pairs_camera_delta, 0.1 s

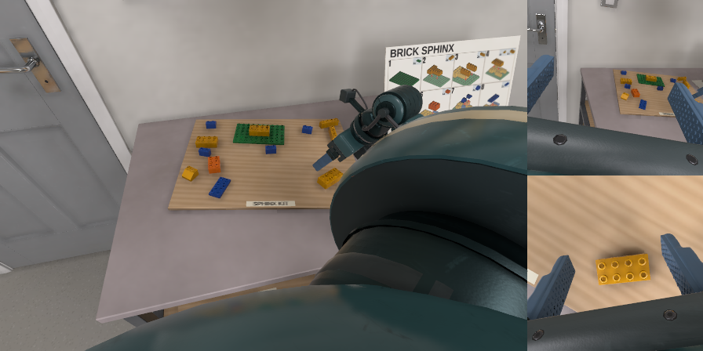R 167 -46 608, -31 36 88, 76 -47 45, 83. L -369 72 12, 10 -67 73, 99 11 -4, 110. Base. Head -44 47. Camera 493, 0 -69 -73

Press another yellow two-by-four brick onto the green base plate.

R: position x=+11 y=+19 z=+5 rotation rx=+0.0 ry=+2.3 rz=+1.6 | L: position x=+0 y=+0 z=+0 | base forward=+0 left=+0 turn_left=+0.0 | head pan=+0.1 tilt=+0.0
